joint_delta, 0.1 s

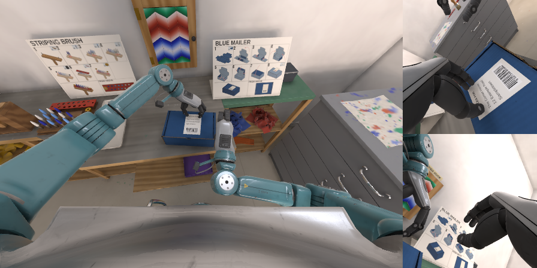R joints 25 24 -78 118 -75 -87 84, 427 -74 191, 89 -9 -45, 44 -8 89, 27, tips 14 26 125, 21 67 126, 5 67 126. L joints 60 15 -54 65 78 -73 -60, 531 38 102, 7 0 -100, 6 100 0, 44, tips 15 -18 124, 21 -77 126, 4 -76 126. Torso joints 378. Base. Head 0 57. Camera 116 -1 581, 54 0 -84, 0 -100 0

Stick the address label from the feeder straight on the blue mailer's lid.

R515617545599559520505501t500500500i500500500m500500500 L464540495602486504555501t500500500i500500500m500500500 B500500500 E500500
